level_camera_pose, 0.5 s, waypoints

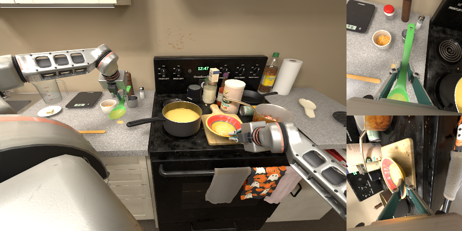R 259 460 526, -14 64 75, 12 77 -63, 6. L -252 375 708, -4 86 51, 100 2 4, 21. Camera 521, 0 56 83, 100 0 0
R565615381486564575512577437006 L437594427496586551600502504021

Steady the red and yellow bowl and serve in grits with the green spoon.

R565615381486564576512577437000 L428618426491589545598500520001
